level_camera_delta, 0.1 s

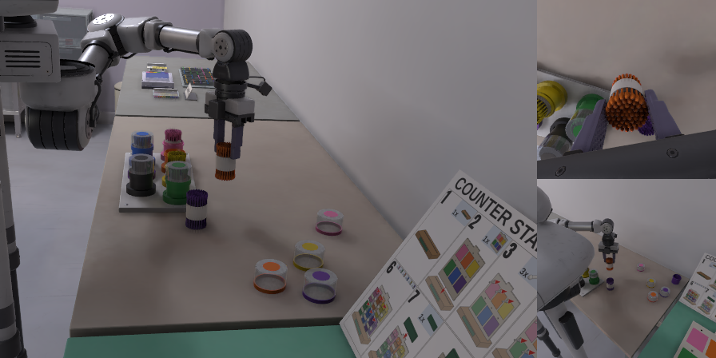R -57 396 1187, 1 100 -1, 69 -1 -72, 44. Base. Camera 544, 3 36 93, 100 -8 0

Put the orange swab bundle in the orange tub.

R469481546500500500499 B500500500
